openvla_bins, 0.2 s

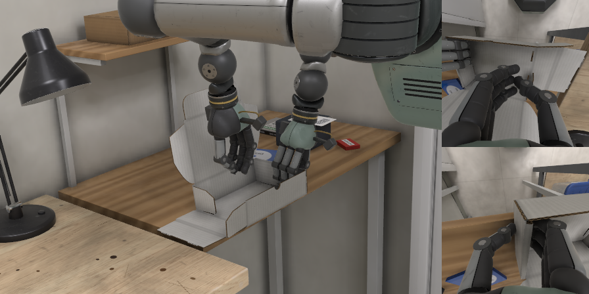R 169 80 1588, -16 95 26, -64 10 -76, 3, tips 0 -6 144, 23 16 146, 0 15 145, -23 15 146. L 30 40 1436, 16 87 46, -66 44 -61, 0, tips 0 6 144, 23 -2 145, 0 -8 147, -23 -2 145. Base. Camera 616, -6 -95 -32

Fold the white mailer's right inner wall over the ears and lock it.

128 128 128 128 128 128 0 128 128 128 128 128 128 128 128 128 128 128 128 97 133 139 112 124 144 0 128 128 128 128 128 128 128 128 128 128 128 128 128 128 128
